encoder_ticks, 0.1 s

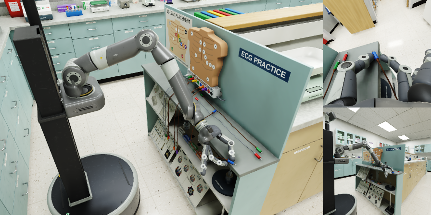R joints 18 63 -26 92 73 -34 112, 571 -588 782, 17 -87 -45, -91 4 -42, 17, tips 0 -21 176, 30 125 157, 0 19 178, -30 123 159. Torso joints 682. Base. Camera 4 -1159 1580, 33 76 -56, 91 -42 -2
2251,2765,1757,3092,2884,1662,3324,17,0,-21,176,30,125,157,0,19,178,-30,123,159,682,0,0,2048

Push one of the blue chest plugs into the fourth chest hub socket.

2251,2765,1756,3092,2884,1662,3323,8,0,-16,176,30,125,157,0,15,178,-30,126,156,682,0,0,2048
